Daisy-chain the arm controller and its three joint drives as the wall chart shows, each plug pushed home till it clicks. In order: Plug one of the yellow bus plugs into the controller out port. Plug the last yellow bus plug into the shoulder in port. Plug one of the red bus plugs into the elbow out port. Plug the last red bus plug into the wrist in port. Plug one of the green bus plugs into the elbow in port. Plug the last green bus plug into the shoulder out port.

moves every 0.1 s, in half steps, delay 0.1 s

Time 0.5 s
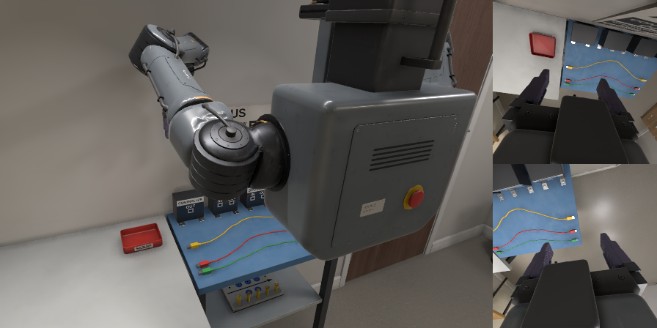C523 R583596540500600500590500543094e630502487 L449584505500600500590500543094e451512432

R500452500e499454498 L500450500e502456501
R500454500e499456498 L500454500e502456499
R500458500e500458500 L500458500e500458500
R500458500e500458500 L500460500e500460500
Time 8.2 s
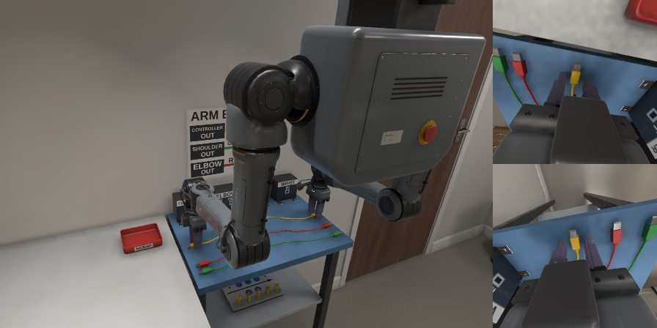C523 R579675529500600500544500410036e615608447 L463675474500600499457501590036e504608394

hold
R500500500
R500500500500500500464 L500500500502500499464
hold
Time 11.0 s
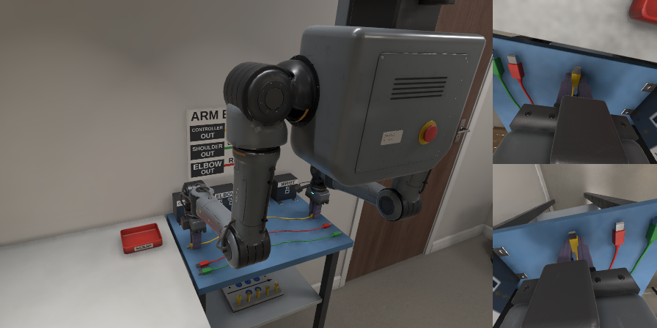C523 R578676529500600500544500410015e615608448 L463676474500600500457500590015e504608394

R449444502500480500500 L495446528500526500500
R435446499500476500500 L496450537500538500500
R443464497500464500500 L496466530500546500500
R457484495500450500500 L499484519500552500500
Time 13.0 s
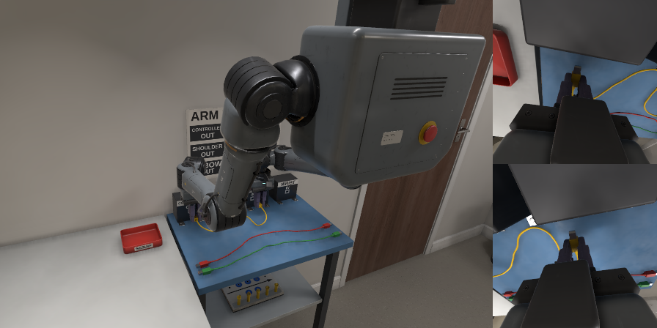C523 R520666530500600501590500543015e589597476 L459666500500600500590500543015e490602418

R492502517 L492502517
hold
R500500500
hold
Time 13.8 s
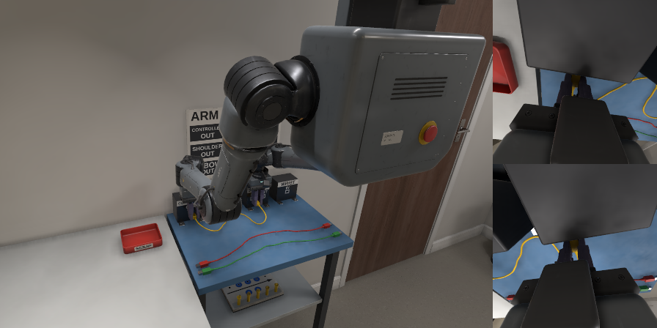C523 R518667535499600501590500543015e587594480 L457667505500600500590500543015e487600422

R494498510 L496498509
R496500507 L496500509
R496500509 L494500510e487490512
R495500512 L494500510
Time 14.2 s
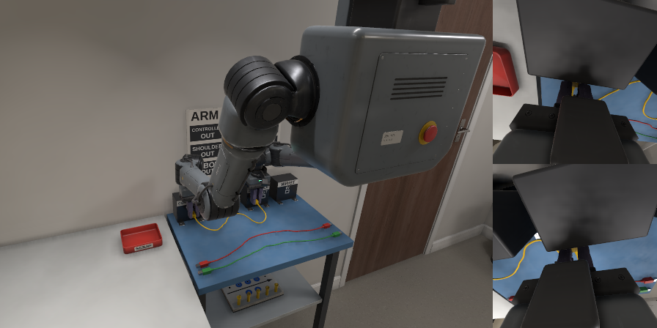C523 R517667537499600501590500543015e585592483 L456667507500600500590500543015e486599424

R494500510 L494500510
hold
hold
hold
R496500507 L496500509
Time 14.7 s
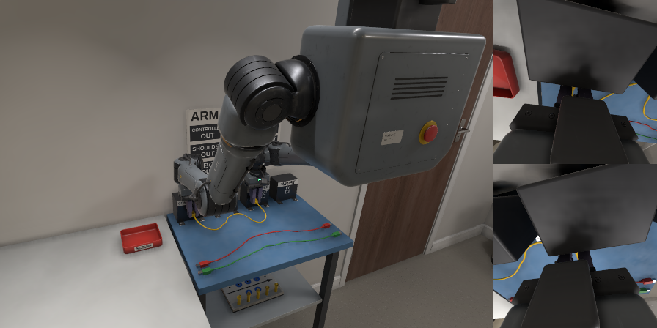C523 R516667538500600501590500543015e584590484 L455667508500600500590500543015e484597426

R493500512 L493500512
R494500514 L494500514
R492500515 L494500514
R492500517 L492500517
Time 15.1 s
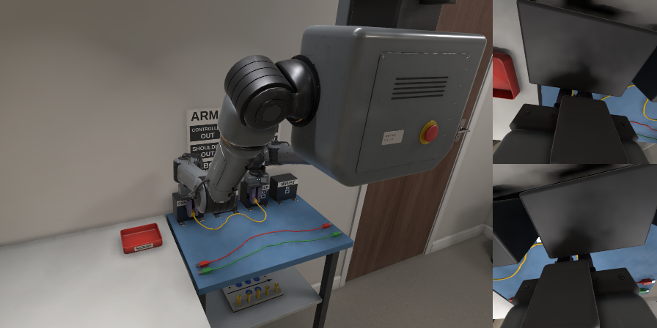C523 R516667539500600501590500543015e583589485 L454667509500600499590500543015e483596428

R492500515 L492500517
hold
hold
R496500507 L498500507
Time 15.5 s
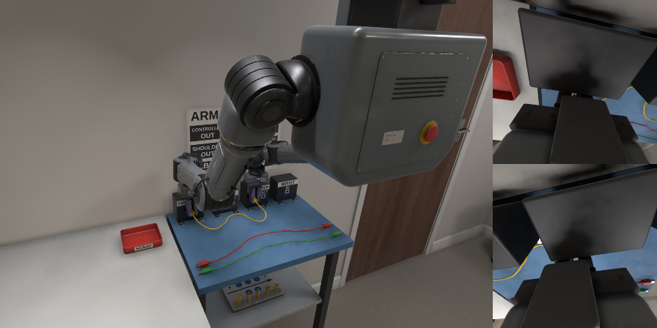C523 R515667540500600501590500543015e582588486 L454667510500600499590500543015e482595429

R499500502 L499500502
R500500500 L500500500
R501500498 L502500499
hold
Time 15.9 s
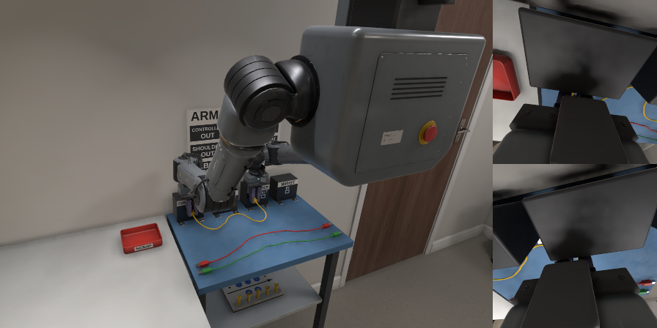C523 R515667540499600501590500543015e582589486 L454667510500600500590500543015e483596428

hold
R501500498500500500514 L502500499500500500514
R501500498500500500512 L502500499500500500512
hold
hold
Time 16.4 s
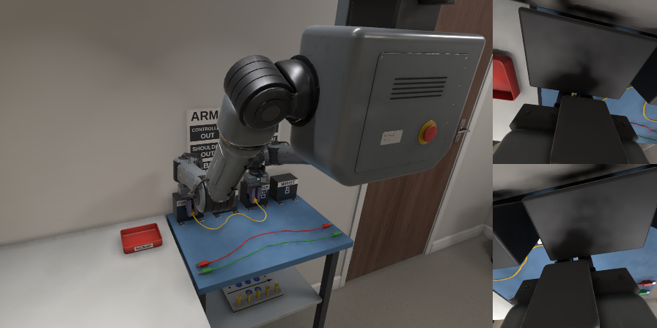C523 R515667540499600502590500543016e583589485 L454667510500600500590500543022e483596428

L499500498
hold
R499496498500500500509 L501496498
R506480486 L508480485
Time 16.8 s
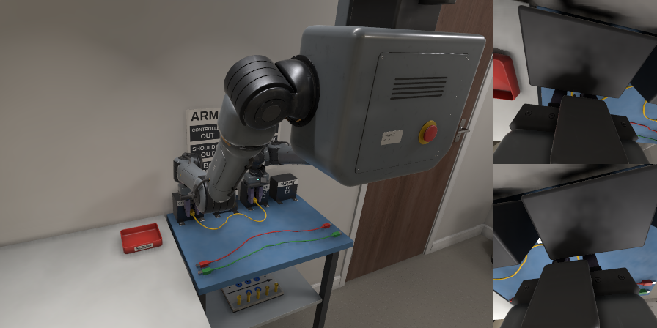C523 R515667540499600502590500543027e583589485 L454666510500600500590500543027e483596428

R518464474500502500500 L515462471500498500496
R535466469499514498500 L517464456500486500500
R550474470498528499500 L519476449500470500500
R570488470498544501500 L519488443500454500500
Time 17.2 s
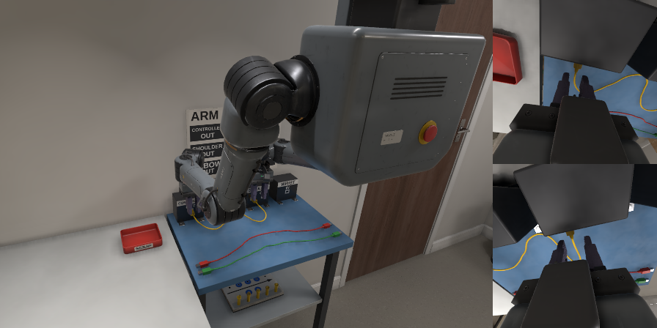C523 R521660534499600502593500536036e587595478 L457659502500600500586500550023e489600422

R587498469500556500500 L521498440500444500500
R593502470499562498500 L523502435498438499500
R591500470499562498500 L523502435498438499500
R591500470500562500500 L521500434500438500500
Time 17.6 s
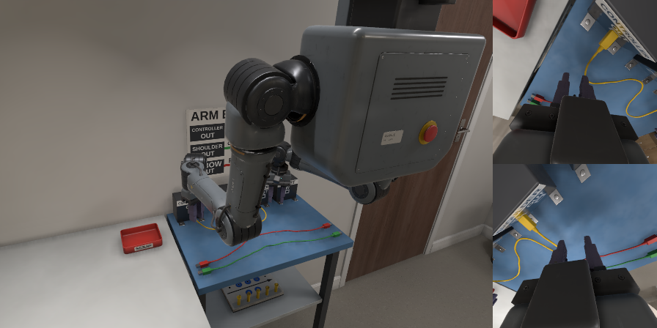C523 R539659528500600501600500495036e598604463 L462659489500600500557500582023e499606410

R591502470498562501500 L521500434501438502500
R588502471498562501500 L521502434500438500500
R584502474499562498500 L520502436500440500500
R586510472499556498500 L521508434498442501500
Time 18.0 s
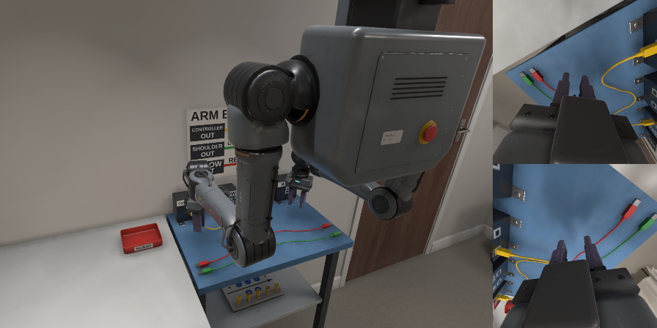C523 R559659521499600501586501449036e610608449 L466659474500600501513499599023e507608396

R589518471500548500500 L522514430498442501500
R589526471500546500500 L525522427500444500500
R586528472499546498500 L525530427500448500500
R567522479499536498500 L519526441500458500500
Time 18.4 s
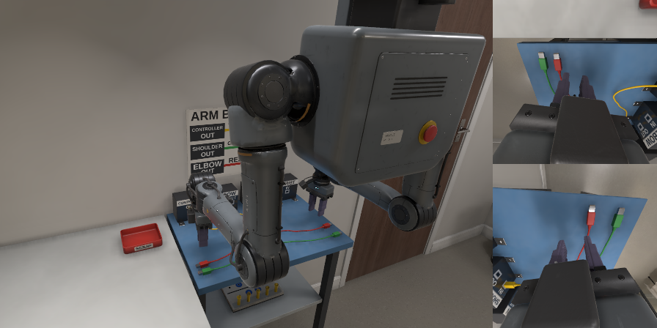C523 R578663515500600500560500420036e619608436 L472662458500600500469500595023e512607380

R544514486500522500500 L512514461500472500500
R519506495500510500500 L504506484500486500500
R506502498 L501504496
hold
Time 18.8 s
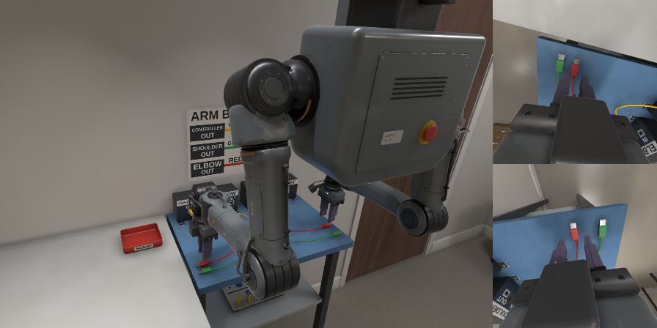C523 R587666512500600500548500412036e622607429 L474665451500600500452500588023e516605371

R500502500500500500500
hold
hold
R499514498 L500516500
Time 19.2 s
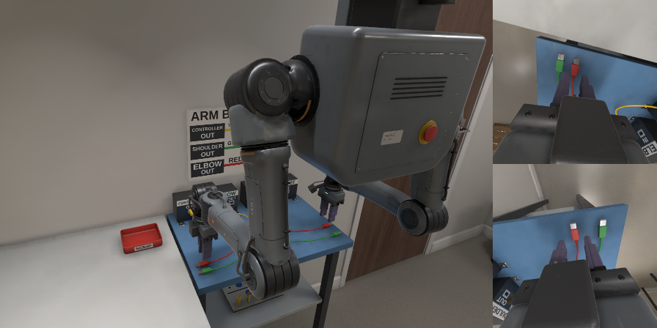C523 R587666512500600500548500412036e623607429 L474666451500600500452500588023e516605371

R501530498 L499532498
R501536498 L501536498
R500534500500502500500 L500534500
R500530500 L500528500
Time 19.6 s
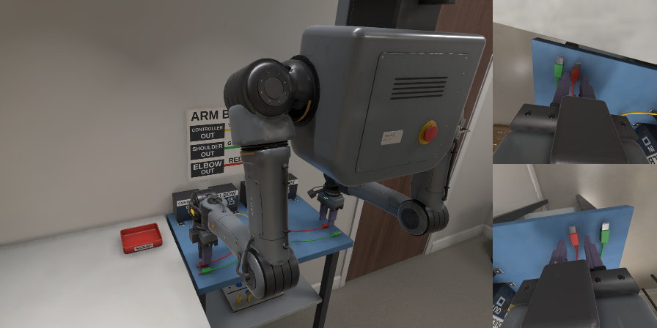C523 R587671511500600500548500412036e623607429 L474671451500600500452500588023e516605371

R500524500 L499522498
R500512500 L499514498
R500504500
hold
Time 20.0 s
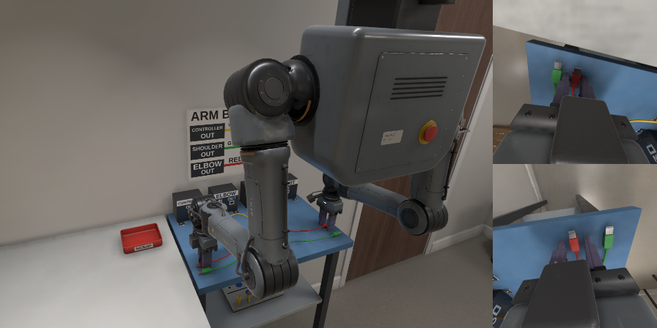C523 R587676512500600500547500412036e623607430 L474676451500600500452500588023e516606372

R500500500500500500464 L500500500500500500477
hold
hold
hold
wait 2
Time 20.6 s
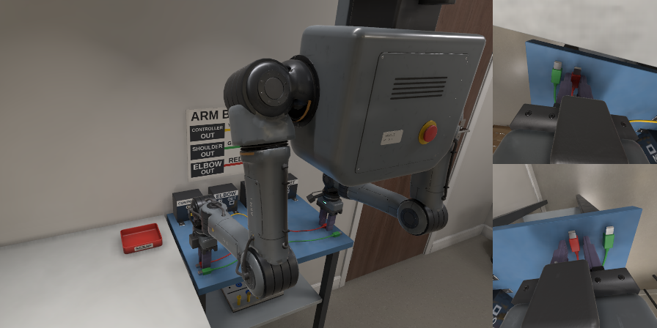C523 R587676512500600500547500412025e623607430 L474676451500600500452500588015e516606372

hold
hold
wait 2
R494478508500492500500 L504480515500508500500
R486458518500484500500 L511458532500516500500
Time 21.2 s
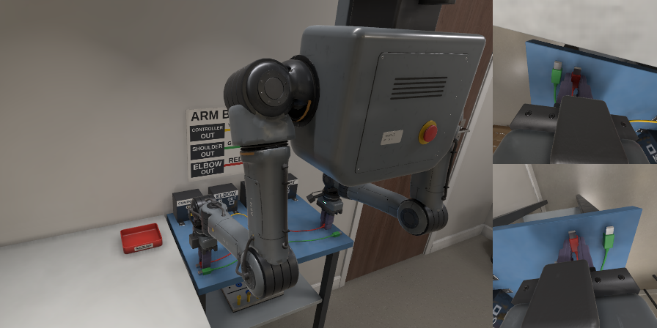C523 R587676512500600500548500412015e623607430 L474676451500600500453500588015e516606372

R473446537500480500500 L519446555500520500500
R465446545500474500500 L525446568500522500500
R470464540500462500500 L524462562500536500500
R480484526500450500500 L520484548500550500500
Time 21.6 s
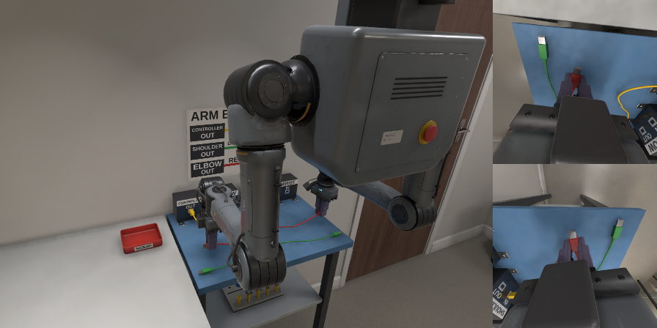C523 R581664520500600500563500423015e620608436 L478664463499600500469500595015e511607377

R483496521500444500500 L527498551499558498500
R480498526500444500500 L533498567499560498500
R474498534500444500500 L534496578500558500500
R470498535500444500500 L534498578502558499500
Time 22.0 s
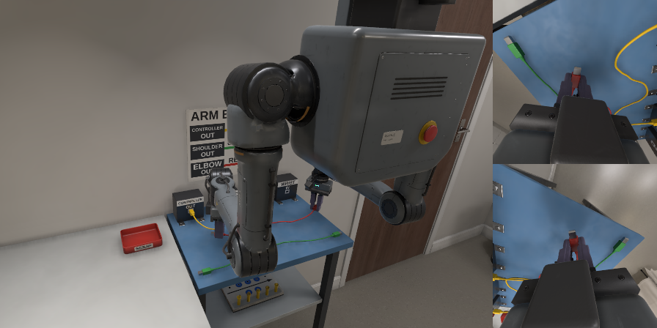C523 R576663525500600500590500456015e615608443 L485663476500600500513500599015e508608387

R470498535500444500500 L536500575501560498500
R473498537500444500500 L536498577499560498500
R471498537499444502500 L534498578500558500500
R470498535499446502500e473490551 L536498575502558499500
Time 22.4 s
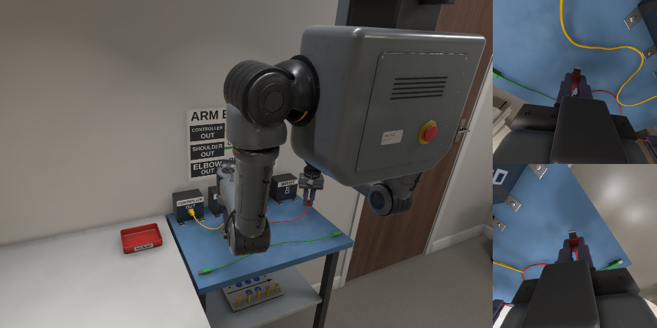C523 R570663533500600500600500498015e611608452 L492663493500600499556500583015e505607402

R475498530500446500500e480490549 L535498573502560499500
R481500528500448500500 L533498572500556500500
R479504531500462500500 L523502560500544500500e486476570
R475508536500478500500 L509506547502528499500
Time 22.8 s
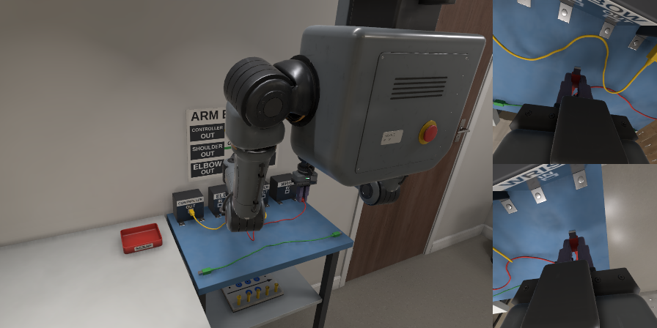C523 R565663540500600500593500537015e606605463 L500663509499600500586501552015e503603419

R475514538500490500500 L493512543501514498500
R478516539 L486518546499504498500
R484512538 L483514542
R486506531 L484506533
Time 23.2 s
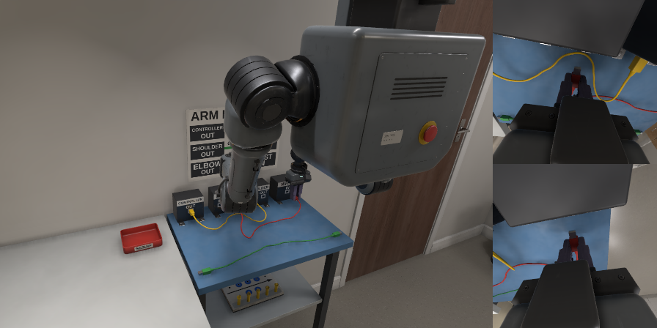C523 R560666549500600500590500544015e605602474 L498666519500600499590500543015e499598431

R492502517 L490502517
R497500505 L497502505
L500502500
R500500500
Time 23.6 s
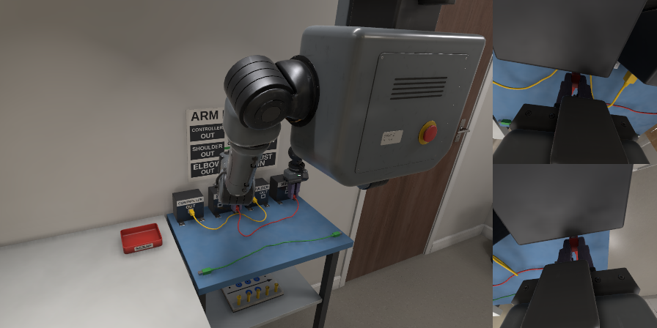C523 R558667552500600500590500543015e604600479 L497667523500600500590500543015e497595436

hold
hold
R498500507 L496498507
R494500514 L491498513
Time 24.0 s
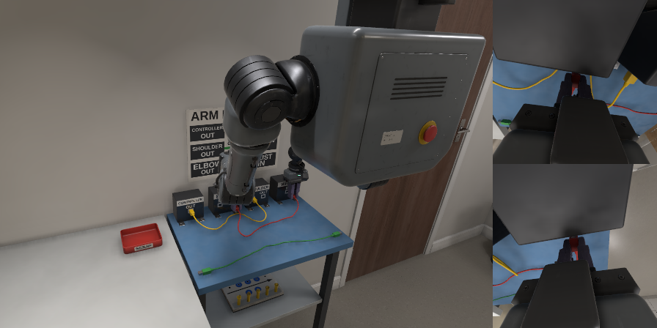C523 R558667552500600500590500543015e604600479 L497667523500600500590500543015e497595436

R491498519 L490498517
R492498517 L492500517
R495500512 L496500514
R494500510 L497498511
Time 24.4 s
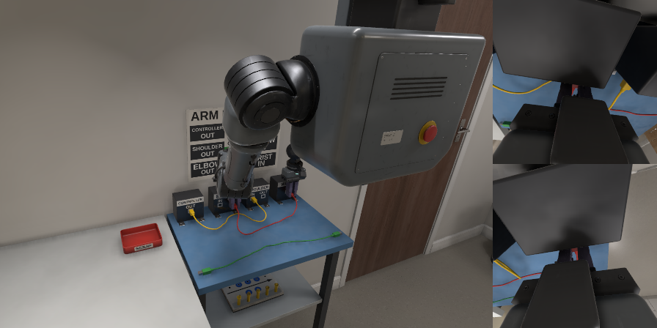C523 R556666556500600500590500543015e603598483 L495667526500600500590500543015e496592440

R495500512 L494500510
R495500512 L495500512
R496500509 L494500510
L497500505
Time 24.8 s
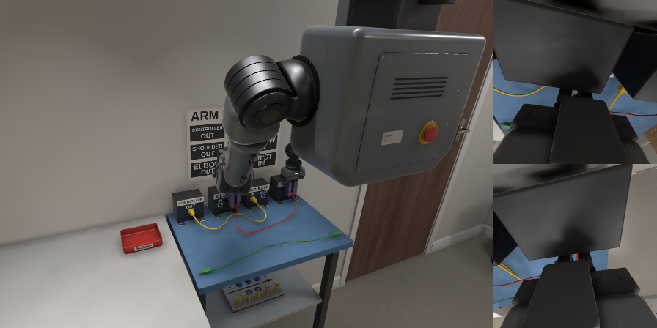C523 R556667557500600500590500544015e602596485 L494667528500600499590500543015e495590442

hold
hold
R494500510 L496500509
R494500514 L494500514
R492500517 L492500517
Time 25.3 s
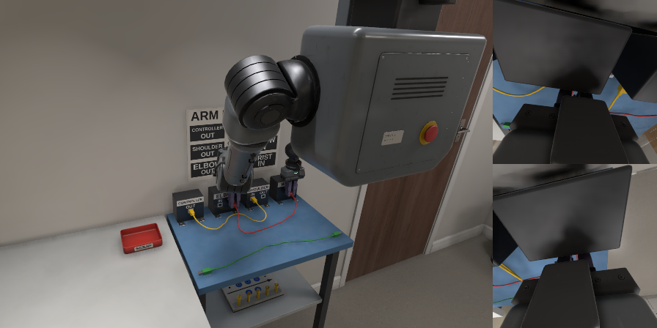C523 R556667558501600499590500544015e602596486 L494667528500600499590500543015e495589443

R490500517 L490500517
R492500515 L492500517
R490500517 L490500517
hold
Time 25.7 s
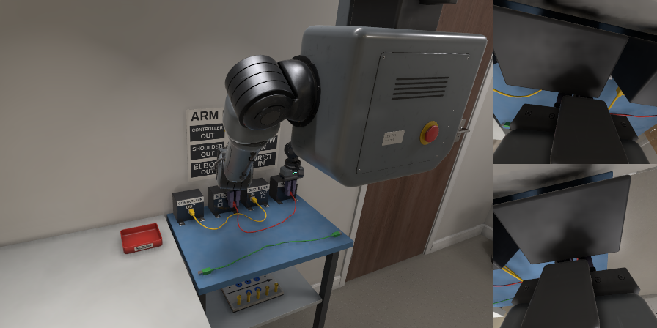C523 R555667559501600499590500543015e601594487 L493667529500600498590500543015e495587445

hold
R494500510 L495500512
R497498505 L497500505
R498498501 L499500502
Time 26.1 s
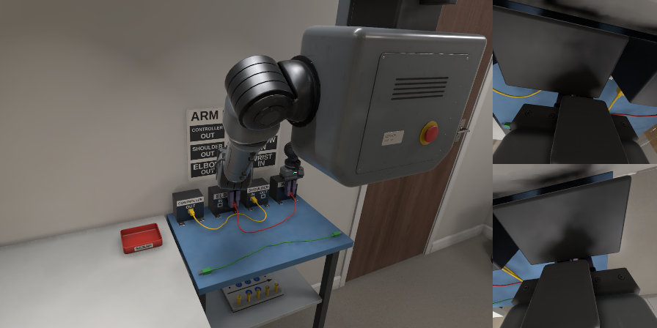C523 R555667559501600499590500543015e601594487 L493667529500600499590500543015e495587445

R499498498 L500500500502500501500
hold
L500498500
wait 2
R499498498500500500514 L500498500500500500515
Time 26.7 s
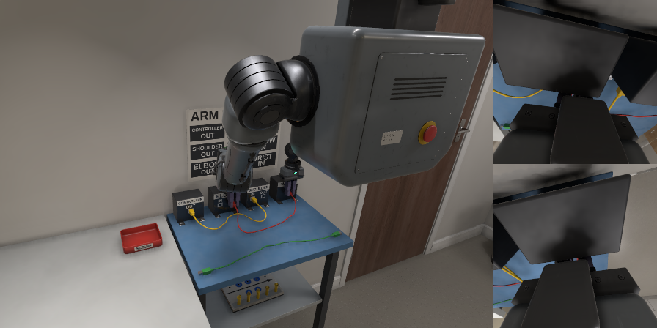C523 R555667559500600500590500543015e601595486 L493667529500600500590500543015e495589443

R499498498500500500512 L499498498500500500512
hold
hold
hold
hold
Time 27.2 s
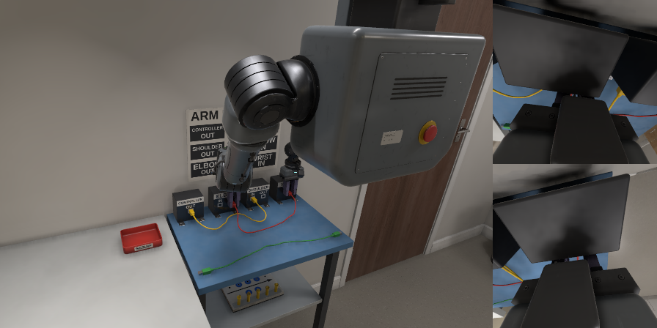C523 R555666559500600500590500543027e601595486 L493667529500600500590500543026e495589443

R505492495500500500509 L505492495500500500509
R510474483 L510472483
R516464468500504500500 L511464464500494500500
R524468454500512500500 L504470447500484500500
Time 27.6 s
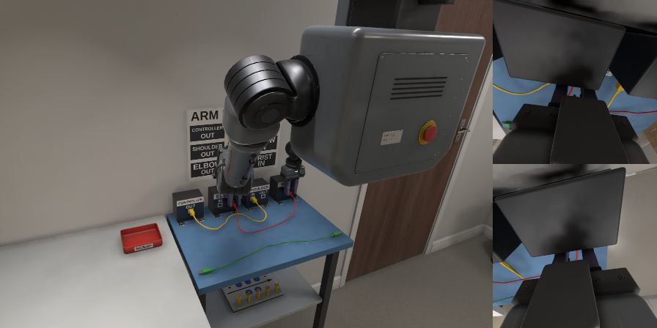C523 R556664557500600500590500543027e602597483 L494663527500600500590500543027e496591440

R531478448500528500500 L493482431500468500500
R533492447500544500500 L485492415498452501500
R534500445500552500500 L479500404498444501500
R537502440500554500500 L476502401500442500500
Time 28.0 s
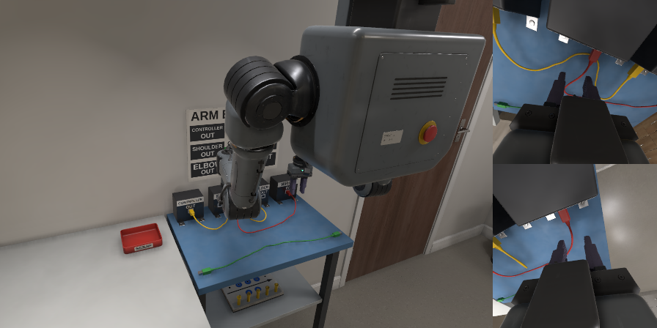C523 R562659546500600500597500524036e603603468 L493658513500600500578500563036e501601425

R540502437498556501500 L478502400500442500500
R540500437498556499500 L479502402498442501500
R539500439499556498500 L477502403498440501500
R539502437500554500500 L477502403500440500500
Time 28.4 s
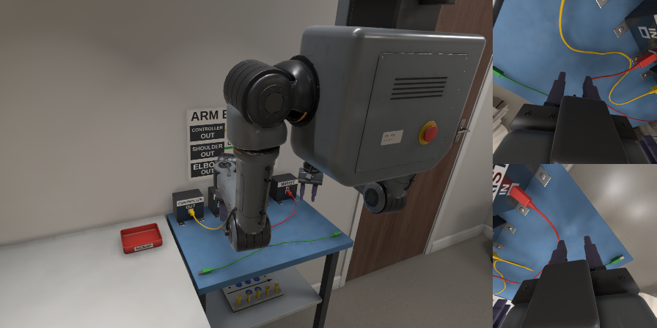C523 R571659533500600500598500481036e608607452 L488659491500600500543500590036e506607403

R539502439500554500500 L479502404500444500500
R536500444500554500500e527498441 L480502412498446501500e523498427
R536506444500552500500e529496440 L481508416498450501500
R542516434500548500500e539490431 L479518410500456500500
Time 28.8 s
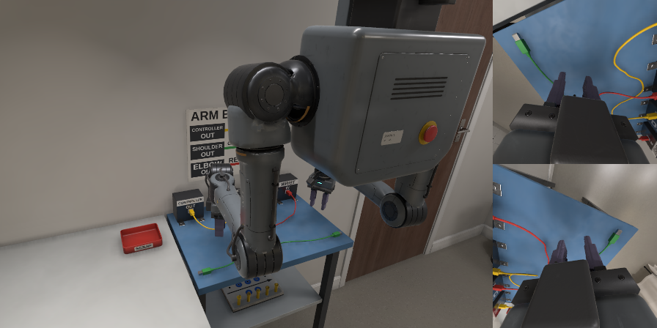C523 R579659519500600500582500443036e615608437 L483659470500600500500500600036e511608385

R548524426499546498500e544486427 L479526404500460500500
R547526429499544498500e543482430 L481526410498460501500
R536522444500538500500e536480442 L482520428498466501500
R527516461500528500500e526484459 L488514449500478500500
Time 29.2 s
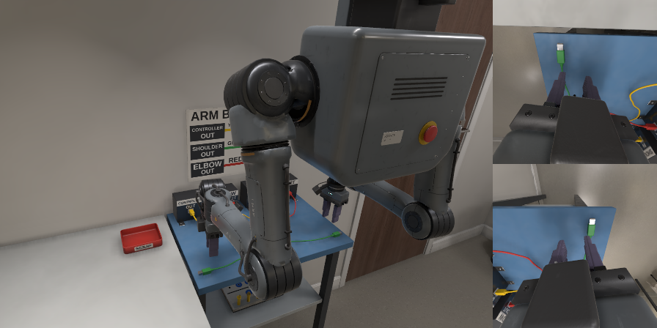C523 R589663504500600500556500417036e624605421 L479664450500600500468500595036e518605369

R514510477500516500500e516490477 L494508472501488502500
R506504492500506500500 L497504490501494502500
hold
R501500502500500500500
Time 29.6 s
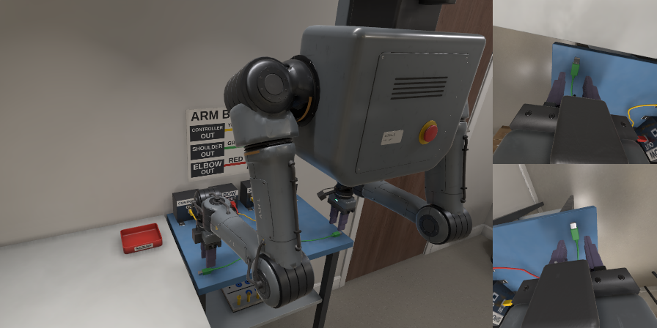C523 R593666498500600500543500410036e627603415 L477666443500600500457500590036e521602364

R500500500
hold
hold
R502516499 L500516500
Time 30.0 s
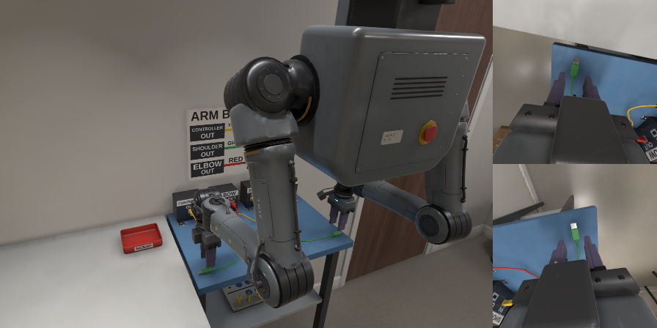C523 R593666498500600500543500410036e627603415 L477666443500600500457500590036e521603364

R501532498 L502532499
R501536498 L501536498
R499534498500502500500 L500532500
R500528500 L500528500
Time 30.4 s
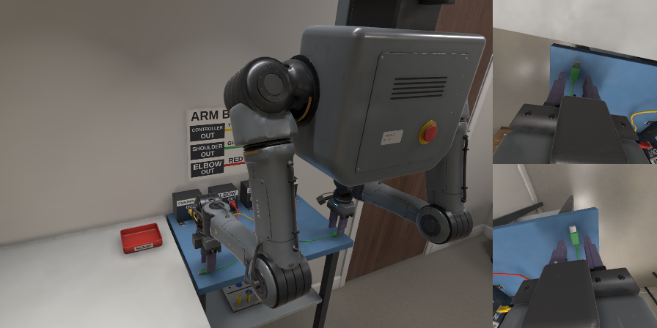C523 R593671498500600500543500410036e629603416 L477671443500600500457500590036e520603364

R500522500 L500524500
R500514500 L500514500
hold
hold
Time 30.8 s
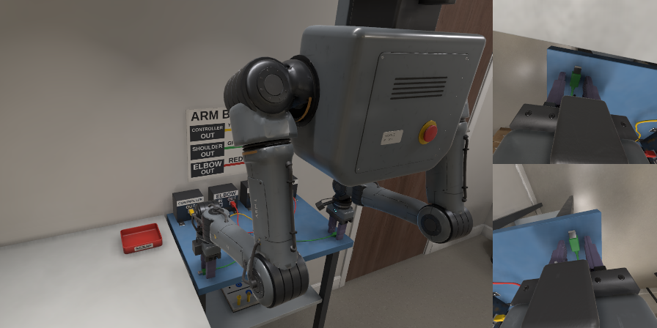C523 R593676498500600500543500410036e630603417 L477676443500600500457500590036e519603364

R500500500500500500464 L500500500500500500464
hold
hold
hold
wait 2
